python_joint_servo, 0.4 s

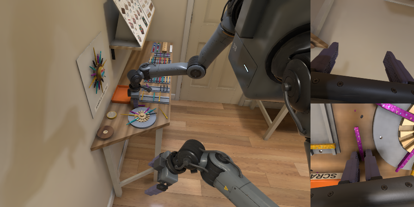R joints 15 11 6 63 -43 -76 24, 488 -328 13, 0 0 -100, -15 99 0, 16. L joints -18 46 -44 130 31 -63 31, 330 210 156, 56 0 -83, 0 100 0, 94. Torso joints 669. Base. Camera 305 520 794, 5 -74 -67, -100 -9 3
right.servo_j([0.263, 0.195, 0.104, 1.108, -0.746, -1.334, 0.424])
right.gripper.move(0.016)
left.servo_j([-0.307, 0.800, -0.775, 2.266, 0.539, -1.097, 0.543])
left.gripper.move(0.094)
torso.move(0.669)
base.move(0.000, 0.000, 0.000)

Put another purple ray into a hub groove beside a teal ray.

right.servo_j([0.232, 0.190, 0.123, 1.149, -0.764, -1.346, 0.431])
right.gripper.move(0.000)
